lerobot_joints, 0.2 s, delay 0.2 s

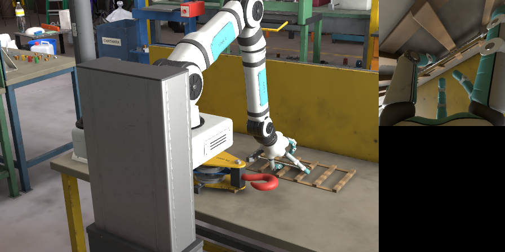R joints 1 61 110 0 -35 0, 666 -6 38, 70 -1 -72, 72 -1 70, 52, tips 0 -34 146, 113 -37 129, 20 27 146, -20 27 147, -113 -37 129. Torso joints 806. Base. Camera -917 -789 833, 74 57 -35, 59 -80 -4
{"j1.pos": 0.6, "j2.pos": 60.7, "j3.pos": 110.2, "j4.pos": 0.2, "j5.pos": -35.1, "j6.pos": -0.1, "grip.pos": 33, "thumb_x.pos": 0.0, "thumb_y.pos": -34.3, "thumb_z.pos": 146.4, "index_x.pos": 113.0, "index_y.pos": -36.6, "index_z.pos": 129.1, "middle_x.pos": 19.5, "middle_y.pos": 27.1, "middle_z.pos": 146.1, "ring_x.pos": -19.6, "ring_y.pos": 27.3, "ring_z.pos": 146.6, "little_x.pos": -112.9, "little_y.pos": -36.6, "little_z.pos": 128.8, "t1.pos": 806.4, "forward.pos": 0.0, "left.pos": 0.0, "turn_left.pos": 0.0}

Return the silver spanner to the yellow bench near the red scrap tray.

{"j1.pos": 0.6, "j2.pos": 61.1, "j3.pos": 109.1, "j4.pos": 0.1, "j5.pos": -34.5, "j6.pos": -0.1, "grip.pos": 33, "thumb_x.pos": 0.0, "thumb_y.pos": -33.8, "thumb_z.pos": 146.3, "index_x.pos": 113.3, "index_y.pos": -36.7, "index_z.pos": 129.0, "middle_x.pos": 19.6, "middle_y.pos": 27.6, "middle_z.pos": 146.1, "ring_x.pos": -19.8, "ring_y.pos": 26.9, "ring_z.pos": 146.7, "little_x.pos": -112.6, "little_y.pos": -36.8, "little_z.pos": 129.2, "t1.pos": 806.4, "forward.pos": -0.2, "left.pos": 0.0, "turn_left.pos": 0.0}
